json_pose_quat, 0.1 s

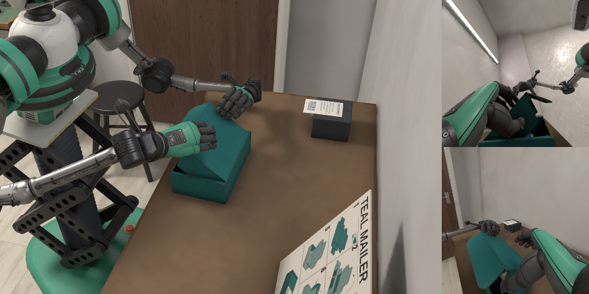R 491 -106 178, -13 63 -76, 78 55 32, 86, tips 15 -4 124, 21 97 125, 4 97 125, -13 98 121, -28 97 106. L 498 98 121, -28 -91 -30, -29 38 -88, 32, tips 15 -25 124, 21 -73 126, 4 -71 125, -13 -66 122, -27 -68 110. Base. Camera 870 -901 861, -27 73 -63, 94 33 -2
{"right": {"position": [0.491, -0.106, 0.178], "rotation": [0.204, -0.387, -0.855, -0.279], "gripper": 0.086, "thumb": [0.015, -0.004, 0.124], "index": [0.021, 0.097, 0.125], "middle": [0.004, 0.097, 0.125], "ring": [-0.013, 0.098, 0.121], "little": [-0.028, 0.097, 0.106]}, "left": {"position": [0.498, 0.098, 0.121], "rotation": [0.200, 0.039, -0.806, 0.556], "gripper": 0.032, "thumb": [0.015, -0.025, 0.124], "index": [0.021, -0.073, 0.126], "middle": [0.004, -0.071, 0.125], "ring": [-0.013, -0.066, 0.122], "little": [-0.027, -0.068, 0.110]}, "base": [0.000, 0.000, 0.000]}

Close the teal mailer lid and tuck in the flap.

{"right": {"position": [0.487, -0.103, 0.183], "rotation": [0.194, -0.443, -0.846, -0.226], "ring": [-0.013, 0.097, 0.122]}, "left": {"position": [0.498, 0.098, 0.120], "gripper": 0.031, "index": [0.021, -0.070, 0.125]}}
